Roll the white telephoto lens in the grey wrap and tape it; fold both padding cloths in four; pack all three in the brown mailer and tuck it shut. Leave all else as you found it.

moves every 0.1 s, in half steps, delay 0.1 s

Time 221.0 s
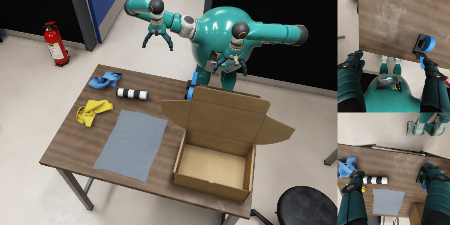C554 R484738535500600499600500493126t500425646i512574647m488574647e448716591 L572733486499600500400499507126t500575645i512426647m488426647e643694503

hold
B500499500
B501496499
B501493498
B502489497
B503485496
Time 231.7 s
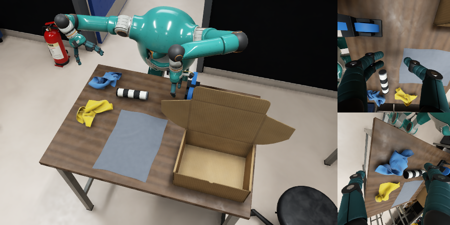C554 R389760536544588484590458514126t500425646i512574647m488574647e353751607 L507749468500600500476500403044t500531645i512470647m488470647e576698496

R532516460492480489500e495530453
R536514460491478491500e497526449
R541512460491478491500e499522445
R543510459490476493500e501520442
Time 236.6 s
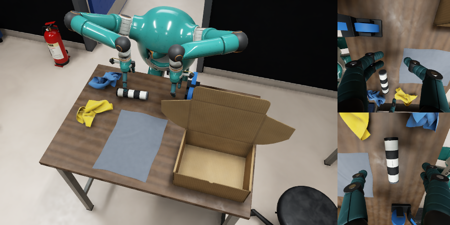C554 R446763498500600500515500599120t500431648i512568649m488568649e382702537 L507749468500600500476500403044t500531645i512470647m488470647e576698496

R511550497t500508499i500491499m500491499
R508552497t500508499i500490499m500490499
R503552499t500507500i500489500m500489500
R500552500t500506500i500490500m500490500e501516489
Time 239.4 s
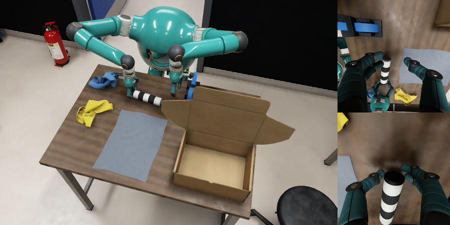C554 R448789497500600500515500599039t500471645i512522645m488532647e384712529 L507749468500600500476500403044t500531645i512470647m488470647e576698496

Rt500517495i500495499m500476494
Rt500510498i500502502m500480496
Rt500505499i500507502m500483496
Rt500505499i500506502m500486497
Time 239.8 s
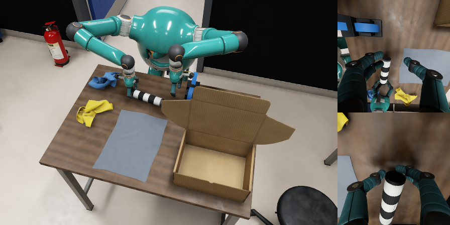C554 R448789497500600500515500599032t500474645i512512643m488533647e384712529 L507749468500600500476500403044t500531645i512470647m488470647e576698496

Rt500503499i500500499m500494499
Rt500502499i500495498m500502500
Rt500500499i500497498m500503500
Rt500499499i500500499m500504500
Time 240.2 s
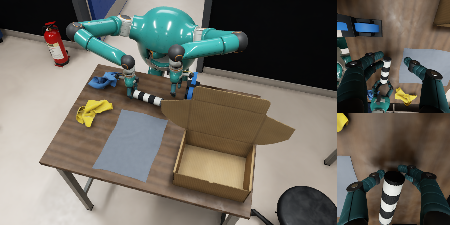C554 R448789497500600500515500599036t500471645i512515643m488533647e384712529 L507749468500600500476500403044t500531645i512470647m488470647e576698496

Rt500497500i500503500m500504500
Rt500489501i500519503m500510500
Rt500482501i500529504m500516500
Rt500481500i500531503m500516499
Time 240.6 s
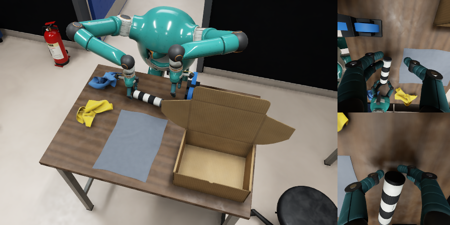C554 R448789497500600500515500599043t500468645i512518643m488538647e384712529 L507749468500600500476500403044t500531645i512470647m488470647e576698496

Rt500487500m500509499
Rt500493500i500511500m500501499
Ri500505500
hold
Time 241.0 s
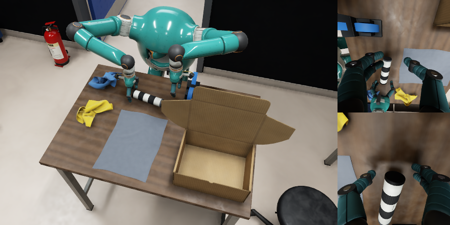C554 R448789497500600500515500599083t500450646i512548646m488552646e384712529 L507749468500600500476500403044t500531645i512470647m488470647e576698496

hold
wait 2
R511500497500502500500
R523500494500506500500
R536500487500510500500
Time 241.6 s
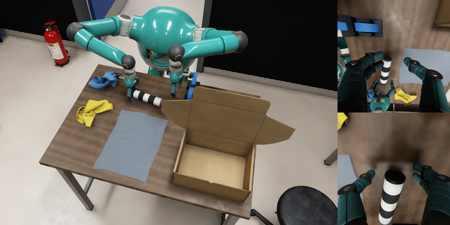C554 R449789496500600500517500599084t500449646i512550647m488550646e384712529 L507749468500600500476500403044t500531645i512470647m488470647e576698496

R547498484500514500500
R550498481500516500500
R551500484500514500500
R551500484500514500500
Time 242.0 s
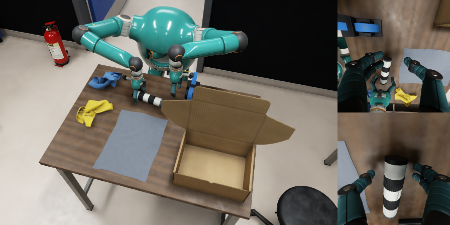C554 R459789493500600500527500596084t500449646i512550647m488550646e392711523 L507749468500600500476500403044t500531645i512470647m488470647e576698496

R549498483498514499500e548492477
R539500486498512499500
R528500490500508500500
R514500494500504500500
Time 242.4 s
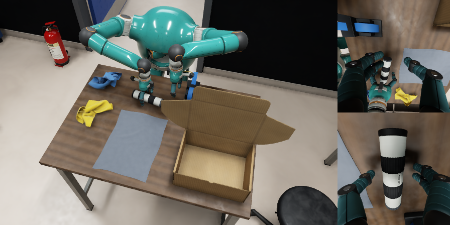C554 R468789490500600500535500594084t500449646i512550647m488550646e402710518 L507749468500600500476500403044t500531645i512470647m488470647e576698496

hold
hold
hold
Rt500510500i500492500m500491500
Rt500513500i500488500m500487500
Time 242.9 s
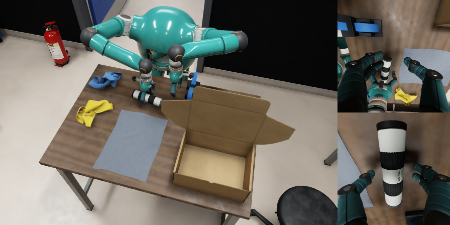C554 R470788489500600500536500593084t500449646i512549647m488550646e404711517 L507749468500600500476500403044t500531645i512470647m488470647e576698496

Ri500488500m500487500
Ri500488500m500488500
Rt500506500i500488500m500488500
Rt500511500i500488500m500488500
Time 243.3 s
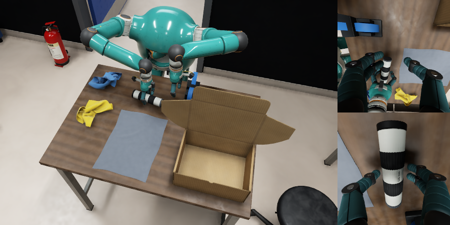C554 R470788489500600500536500593057t500461646i512536647m488535646e404711517 L507749468500600500476500403044t500531645i512470647m488470647e576698496

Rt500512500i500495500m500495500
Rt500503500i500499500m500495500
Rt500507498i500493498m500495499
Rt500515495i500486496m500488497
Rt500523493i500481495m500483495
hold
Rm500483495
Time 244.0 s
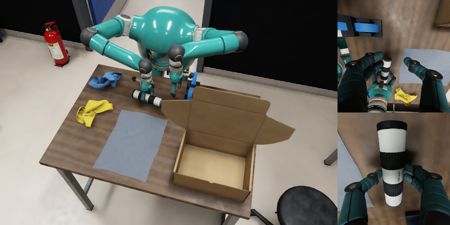C554 R470788489500600500536500593044t500467645i512529646m488528646e403711517 L507749468500600500476500403044t500531645i512470647m488470647e576698496

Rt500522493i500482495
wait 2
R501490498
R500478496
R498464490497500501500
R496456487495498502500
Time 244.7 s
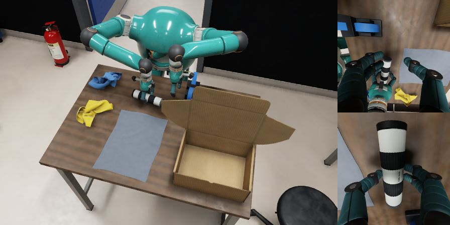C554 R470787489500600500536500593044t500468645i512529646m488528646e404710517 L507749468500600500476500403044t500531645i512470647m488470647e576698496

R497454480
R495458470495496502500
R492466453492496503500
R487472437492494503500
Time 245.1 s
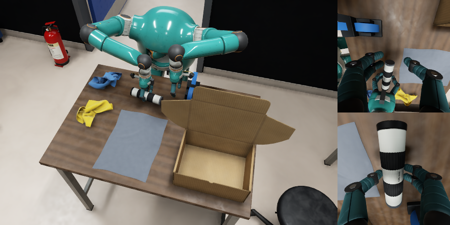C554 R469778484499600497535504594044t500468645i512529646m488528646e404707519 L507749468500600500476500403044t500531645i512470647m488470647e576698496

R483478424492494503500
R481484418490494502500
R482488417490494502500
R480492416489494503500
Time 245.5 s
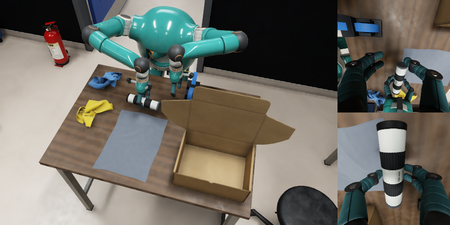C554 R465773469498600490530510595044t500468645i512529646m488528646e406708517 L507749468500600500476500403044t500531645i512470647m488470647e576698496

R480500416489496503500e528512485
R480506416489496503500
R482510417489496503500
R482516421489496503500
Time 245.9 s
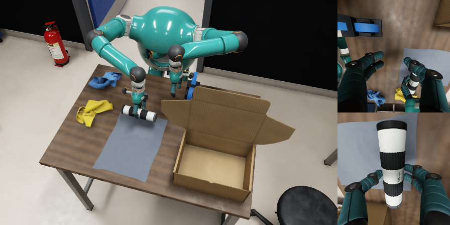C554 R461773450496599484527517595044t500468645i512529646m488528646e412712513 L507749468500600500476500403044t500531645i512470647m488470647e576698496

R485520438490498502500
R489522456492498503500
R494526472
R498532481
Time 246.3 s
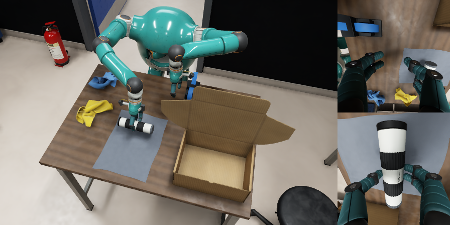C554 R457778436494597478524523594044t500468645i512529646m488528646e418718510 L507749468500600500476500403044t500531645i512470647m488470647e576698496

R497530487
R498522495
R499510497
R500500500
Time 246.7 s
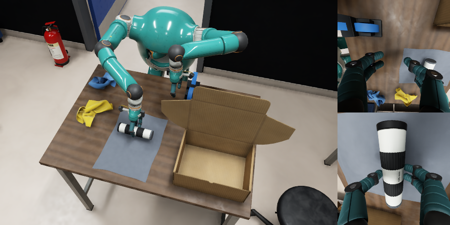C554 R457785433494597477524524594044t500468645i512529646m488528646e419722508 L507749468500600500476500403044t500531645i512470647m488470647e576698496

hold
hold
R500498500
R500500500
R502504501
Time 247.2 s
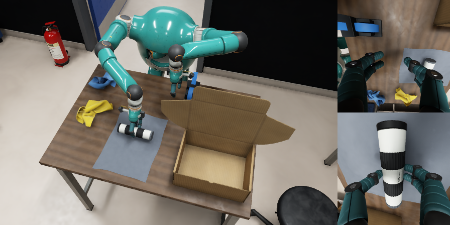C554 R457785433494597477524524594044t500468645i512529646m488528646e419723508 L507749468500600500476500403044t500531645i512470647m488470647e576698496

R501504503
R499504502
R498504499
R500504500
